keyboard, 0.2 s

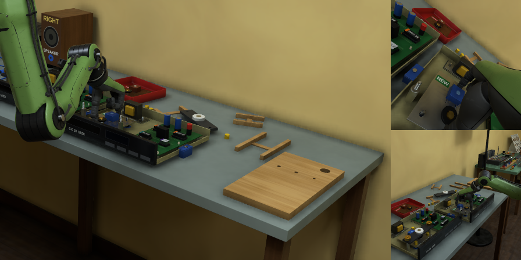R -194 648 1701, 2 100 0, 58 -2 81, 57, tips 15 -2 125, 15 96 126, 6 44 68, -10 42 60. Base. Camera 682, 3 37 93, 100 -8 0

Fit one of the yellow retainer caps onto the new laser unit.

> r7 middle 0 0 4 ring 0 -1 3
